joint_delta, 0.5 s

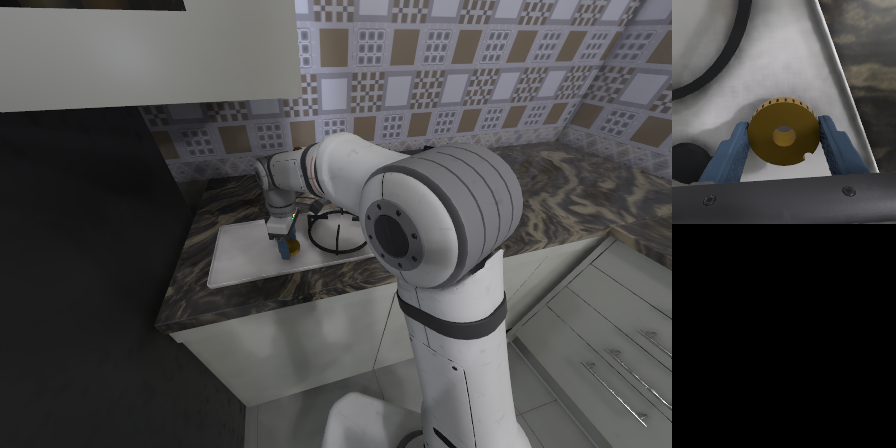R joints -51 21 92 0 67 -48, 392 417 39, 0 0 -100, -99 -17 0, 58. Torso joints 327. Camera 6 173 479, 74 21 -64, 27 -96 0

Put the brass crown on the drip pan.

R500492481500528500490
